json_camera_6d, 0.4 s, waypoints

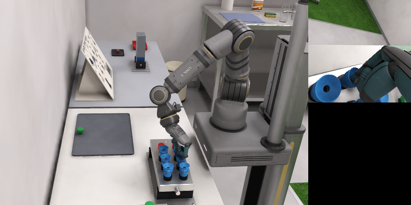R 89 181 1191, -6 89 45, 65 37 -66, 0, tips 17 37 67, 15 38 104, 5 37 63. Base. Camera 812, 5 -89 -45
{"arm": {"position": [0.089, 0.181, 1.191], "rotation": [0.756, -0.255, 0.603, 0.652, 0.372, -0.660], "gripper": 0.000, "thumb": [0.017, 0.037, 0.067], "index": [0.015, 0.038, 0.104], "middle": [0.005, 0.037, 0.063]}, "base": [0.000, 0.000, 0.000]}

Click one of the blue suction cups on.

{"arm": {"position": [0.092, 0.166, 1.156], "rotation": [0.752, -0.257, 0.607, 0.657, 0.372, -0.656], "gripper": 0.000, "thumb": [0.017, 0.037, 0.067], "index": [0.014, 0.045, 0.106], "middle": [0.005, 0.037, 0.063]}, "base": [0.000, 0.000, 0.000]}
